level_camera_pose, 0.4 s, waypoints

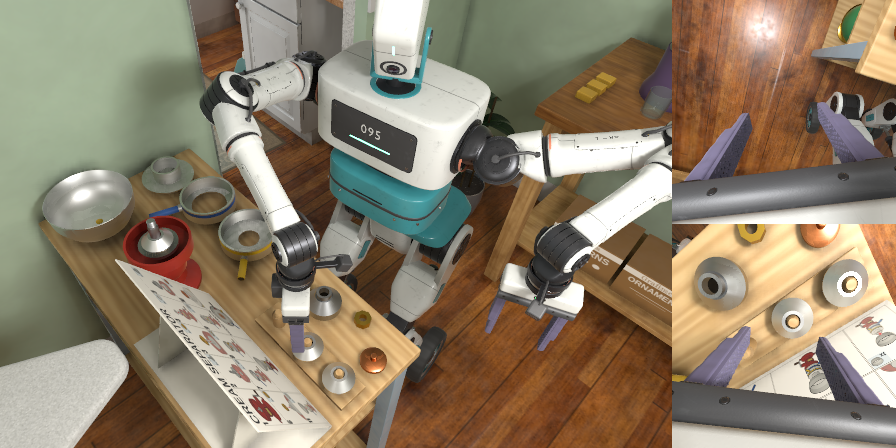R -52 900 534, 0 100 1, 1 1 -100, 88. L 366 853 494, 0 100 0, -93 0 37, 88. Base. Camera 1001, 2 74 67, 100 -3 0
R487725383500600501501501400088 L592713373500600500407500537088 B500500500

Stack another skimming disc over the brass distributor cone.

R491729381500600500501500400088 L592713373500600500407500538088
